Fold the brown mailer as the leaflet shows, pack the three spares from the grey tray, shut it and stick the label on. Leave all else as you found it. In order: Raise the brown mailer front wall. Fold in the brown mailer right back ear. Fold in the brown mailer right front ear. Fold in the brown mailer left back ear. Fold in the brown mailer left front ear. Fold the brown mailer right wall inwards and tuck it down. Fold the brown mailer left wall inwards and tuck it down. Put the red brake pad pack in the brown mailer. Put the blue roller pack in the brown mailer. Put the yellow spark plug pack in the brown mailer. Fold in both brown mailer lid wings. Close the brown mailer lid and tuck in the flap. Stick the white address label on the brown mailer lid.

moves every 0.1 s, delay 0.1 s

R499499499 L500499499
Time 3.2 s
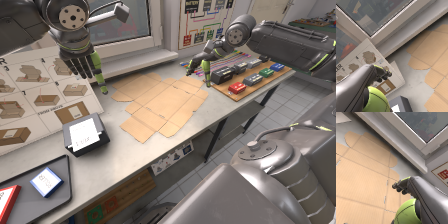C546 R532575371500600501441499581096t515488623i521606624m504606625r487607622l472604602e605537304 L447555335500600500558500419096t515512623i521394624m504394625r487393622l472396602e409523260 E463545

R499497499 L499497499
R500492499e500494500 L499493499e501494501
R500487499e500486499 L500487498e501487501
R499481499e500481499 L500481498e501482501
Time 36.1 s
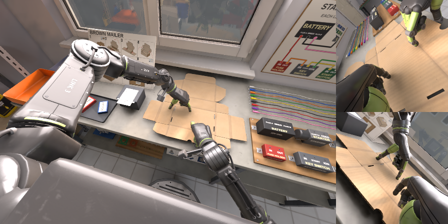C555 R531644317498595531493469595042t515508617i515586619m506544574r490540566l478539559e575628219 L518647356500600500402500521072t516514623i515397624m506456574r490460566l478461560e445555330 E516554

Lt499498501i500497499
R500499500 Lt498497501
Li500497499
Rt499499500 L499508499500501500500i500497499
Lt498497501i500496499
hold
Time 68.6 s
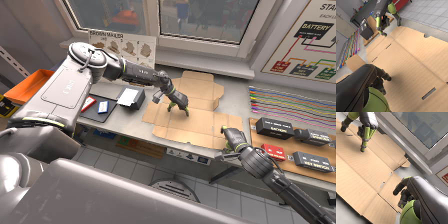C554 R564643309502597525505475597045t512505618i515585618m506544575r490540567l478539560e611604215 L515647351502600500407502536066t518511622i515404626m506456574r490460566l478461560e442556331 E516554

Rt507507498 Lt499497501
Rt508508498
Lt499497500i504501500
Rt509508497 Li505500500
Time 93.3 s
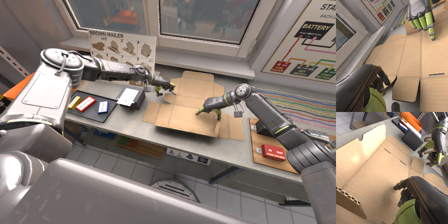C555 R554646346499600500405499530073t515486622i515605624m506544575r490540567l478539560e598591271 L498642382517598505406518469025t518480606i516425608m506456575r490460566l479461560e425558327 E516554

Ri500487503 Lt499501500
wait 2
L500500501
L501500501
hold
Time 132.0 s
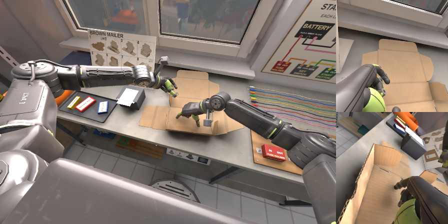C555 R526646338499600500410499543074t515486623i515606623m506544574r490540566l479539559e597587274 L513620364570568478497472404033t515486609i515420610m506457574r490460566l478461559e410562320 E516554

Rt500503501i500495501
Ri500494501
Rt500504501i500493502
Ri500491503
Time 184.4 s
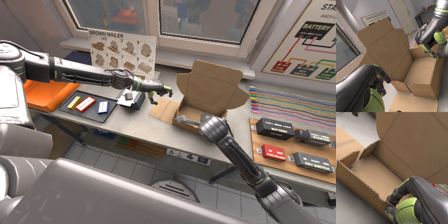C555 R539634318500600500536500593000t517540624i524552626m509551624r490543556l478542551e581619249 L494621351538592498412536469042t515492617i515414618m506456574r490460566l479461560e400544314 E516554

L488489485502483504500
L493493490501490503500
hold
hold
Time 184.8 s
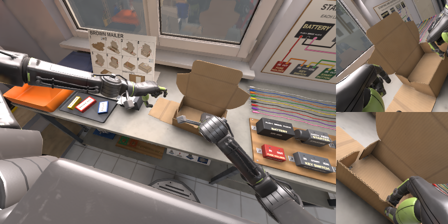C555 R539634318500600500536500593000t517540624i524552626m509551624r490543556l478542551e581619249 L489617346532594508419532451042t515492617i515414618m506456574r490460566l479461560e394539308 E516554

L501499500500500500500
Rt501535480i493479490 L500500499t500497497i500505494
R500499498500499500500t501534481i494480490m496488493 L498504497501498501500t500495492i500506492
R500499498500498500500t501533482i494481491 L496509497501496501500t501495493i501505493
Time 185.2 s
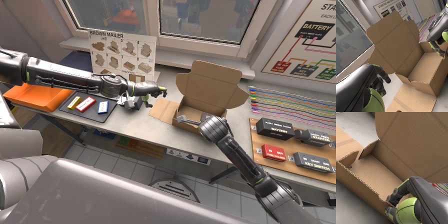C555 R539634318500600500536500593000t517540624i525552626m509551624r490543556l478542551e581619249 L488617346532594508419532451040t515491617i515416616m506456574r490460566l479461560e394539308 E516554

R501499498500496500500 L495511497500495501500t501496493i501503495
R501499498500495500500t501532483m496489494 L495511497500494501500t500499501i500502500
R501499498500494500500 L495511496501494502500t500494500i500506498m500500498r500500498l500500498
R501499498500494500500m498490494 L495511496501495502500t500497499i500501499m500500499r500500499l500500499e495517496
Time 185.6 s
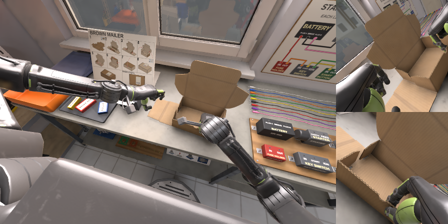C555 R539634318500600500531500595000t516540624i524552626m507551624r490543556l478542551e583619248 L486622345530595511422531445031t515485609i516422609m506456574r490460566l479461560e392544307 E516554

Rm503494497 L495511497501495501500t501493497i501505498m500500498r500500498l500500498
R501499499499498501500 L495511497501495501500t501502498i500497500m500500501r500500501l500500501
R501496501497499501500t501531483m501492496 L495510496501495501500
R502492503495499502500 L495511496500494502500t500504499e497513496
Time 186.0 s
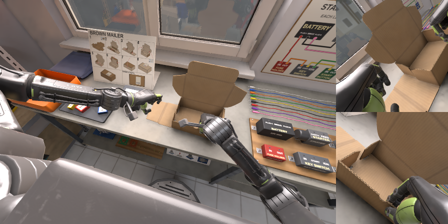C555 R539634318500600500525500597000t516540624i524552626m506552624r490543556l478542551e584619248 L484628344527595514426530439024t516480608i516426608m506456573r490460565l479461558e390550305 E516554

R502490504493500503500t501531484m499490495 L495511497500494502500e497515496
R503489505492500503500 L495511497501495501500
R502489505492500502500e498492517 L495511496501495501500
R502489504493500502500 L495510496501495501500
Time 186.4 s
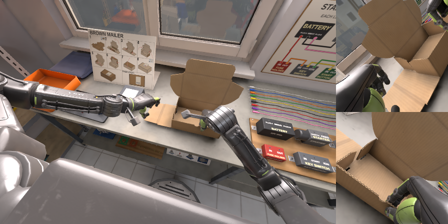C555 R540630319496599490525511596000t515540624i524552626m506552625r490543556l478542551e583617253 L481633343523596517431529434030t516484607i516422608m506456574r490460566l479461559e388556304 E516554

R502492503495500502500 L496510497501495501500
R502495501497500501500 L496510497501495502500
L496509497501495501500
L496508497500496501500
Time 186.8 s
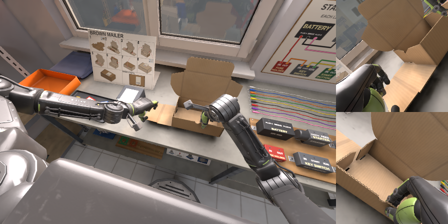C555 R540627321494598482525519595000t515540624i524552626m506552625r490543556l478542551e582614258 L479638342520596520436528429030t516484607i516422608m506456574r490460566l479461559e388560303 E516554

L497507497500497501500
L498505498501497501500
L499503498
hold
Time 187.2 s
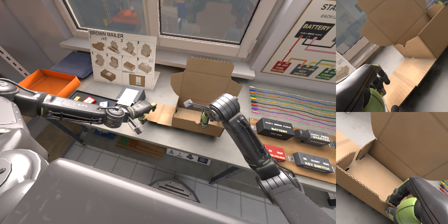C555 R540627321494598482525519595000t515540624i524552626m506552625r490543556l478542551e582614258 L477642342518596521440528425030t516484607i516422608m506456574r490460566l479461559e389562303 E516554

L500499499
hold
Rt501530484m499491495 L500500499
Rt500528486i495482492m499491496 L499504495500498500500
Rt500527486i495483492m499492496 L498508491500496500500
Rt500526487i495484493m500493497 L499510492500496500500
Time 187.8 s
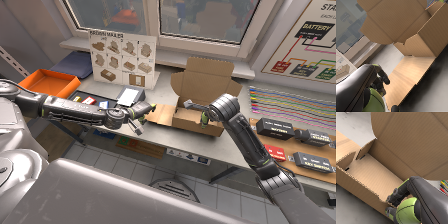C555 R540627321494598482525519595000t515540624i524552626m505552625r490543556l478542551e582614258 L476643341517596522441528424030t516484607i516422608m506456574r490460566l479461559e389563303 E516554

Ri494487494 L500510495
R500499500500499501500i494490496m500495498 L500509498500499500500
Ri495487495m500494497 L501507501
Rt500526488i496485494 L502503506
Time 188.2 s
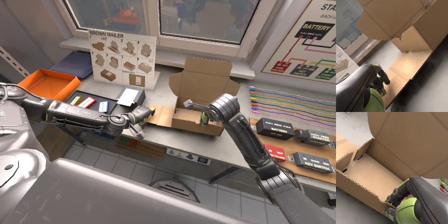C555 R540627321494598482524519595000t515539624i524551626m505552625r490543556l478542551e582614258 L476648339516596522444528422030t516484607i516422608m506456574r490460566l479461559e390566304 E516554

Rt500525488 L504501511
Ri495487494 L505499514
Ri493491496 L504499513e507497508
L502499508
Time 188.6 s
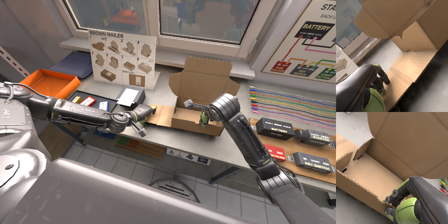C555 R540627321494598482524519595000t516539624i528550626m506552624r490543556l478542551e582614258 L477649343516596522444528422030t516484607i516422608m506456574r490460566l479461559e392567305 E516554

Ri494487494
Ri495484493
R501499498
R500500498i494486494 L501499499500501500500
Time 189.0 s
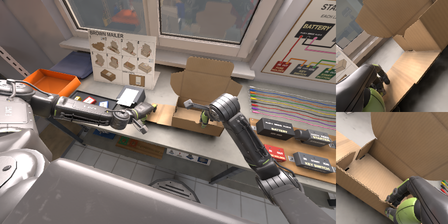C555 R540627321494598482524519595000t515539624i526552626m506552625r490543556l478542551e582614258 L478649346516596522444528422030t516484607i516422608m506456574r490460566l479461559e393566307 E516554

R499504495504500499500 L501500498500504498500
R498509492508500497500 L501501497501508497500
R499512491509500496500i495484493 L501497497501509497500
R499512492509500497500 L501491498501508497500
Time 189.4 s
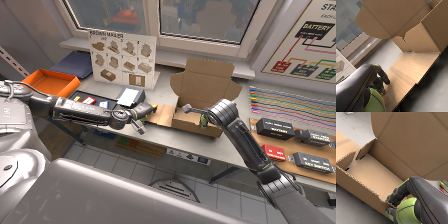C555 R540629320496599488525513596000t515540623i524552626m506552625r490543556l478542551e583615255 L478650345520596521440529426030t516484607i516422608m506456574r490460566l479461559e392567305 E516554

R499508494507499499500 L502487498501508496500
R499505496504499500500 L504486497500509496500
R500504497502500499500 L504485497500509496500
R500503498502500499500 L504485498500509496500
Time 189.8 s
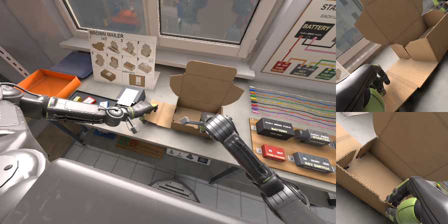C555 R539634318499600498525502597000t515539624i526552626m506552625r490543556l478542551e585618249 L479645344528594519432533434030t516484607i516422608m506456574r490460566l479461559e388565303 E516554

L505485497500510498500
L507484498500511499500
L508483498500511500500
Rt501525488 L508483497500511500500
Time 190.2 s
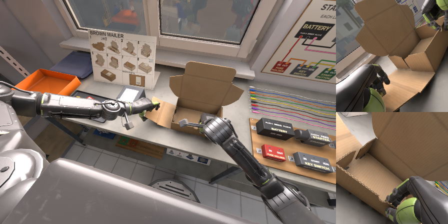C555 R539634318500600501525499597000t515539624i526552626m506552625r490543556l478542551e585618248 L481639343534593514424536445030t516484607i516422608m506456574r490460566l479461559e387562301 E516554

L514480496500512502500
L519477496500514504500
L523475496501515505500t501499500
R501501498 L525477494502515505500
